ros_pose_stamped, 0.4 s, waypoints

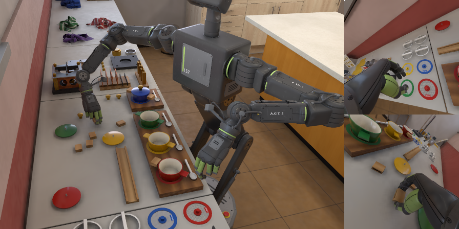R 368 -394 31, 0 0 -100, 22 98 0, 34, tips 15 21 124, 24 70 125, 7 70 125, -10 40 60, -21 40 54. L 385 335 230, 0 0 -100, -100 0 0, 23, tips 15 -28 124, 24 -66 126, 6 -65 125, -10 -40 66, -21 -39 59. Base. Camera 978 764 936, -58 -59 -56, -73 68 4
right_pose: {position: {x: 0.3685, y: -0.3941, z: 0.0310}, orientation: {x: -0.109, y: -0.994, z: -0.001, w: 0.002}}
right_gripper: {position: 0.0341}
right_thumb: {thumb_x: 0.0151, thumb_y: 0.0207, thumb_z: 0.1245}
right_index: {index_x: 0.0236, index_y: 0.0696, index_z: 0.1254}
right_middle: {middle_x: 0.0068, middle_y: 0.0699, middle_z: 0.1251}
right_ring: {ring_x: -0.0098, ring_y: 0.0400, ring_z: 0.0595}
right_little: {little_x: -0.0213, little_y: 0.0399, little_z: 0.0538}
left_pose: {position: {x: 0.3847, y: 0.3350, z: 0.2298}, orientation: {x: 0.709, y: -0.706, z: -0.002, w: 0.001}}
left_gripper: {position: 0.0229}
left_thumb: {thumb_x: 0.0152, thumb_y: -0.0277, thumb_z: 0.1238}
left_index: {index_x: 0.0240, index_y: -0.0658, index_z: 0.1256}
left_middle: {middle_x: 0.0064, middle_y: -0.0655, middle_z: 0.1251}
left_ring: {ring_x: -0.0100, ring_y: -0.0399, ring_z: 0.0659}
left_little: {little_x: -0.0215, little_y: -0.0393, little_z: 0.0595}
base: {forward: 0.0000, left: 0.0000, turn_left: 0.000}

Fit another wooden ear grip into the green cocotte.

right_pose: {position: {x: 0.3640, y: -0.3059, z: 0.0573}, orientation: {x: -0.177, y: -0.984, z: 0.000, w: 0.003}}
right_gripper: {position: 0.0195}
right_thumb: {thumb_x: 0.0163, thumb_y: 0.0373, thumb_z: 0.1212}
right_index: {index_x: 0.0226, index_y: 0.0610, index_z: 0.1235}
right_middle: {middle_x: 0.0064, middle_y: 0.0622, middle_z: 0.1229}
right_ring: {ring_x: -0.0098, ring_y: 0.0414, ring_z: 0.0568}
right_little: {little_x: -0.0212, little_y: 0.0409, little_z: 0.0521}
left_pose: {position: {x: 0.3843, y: 0.3353, z: 0.2299}, orientation: {x: 0.709, y: -0.706, z: -0.001, w: 0.001}}
left_thumb: {thumb_x: 0.0154, thumb_y: -0.0270, thumb_z: 0.1239}
left_index: {index_x: 0.0240, index_y: -0.0657, index_z: 0.1255}
left_middle: {middle_x: 0.0065, middle_y: -0.0654, middle_z: 0.1251}
left_ring: {ring_x: -0.0101, ring_y: -0.0403, ring_z: 0.0658}
left_little: {little_x: -0.0214, little_y: -0.0396, little_z: 0.0591}
base: {forward: -0.0001, left: -0.0001, turn_left: 0.000}
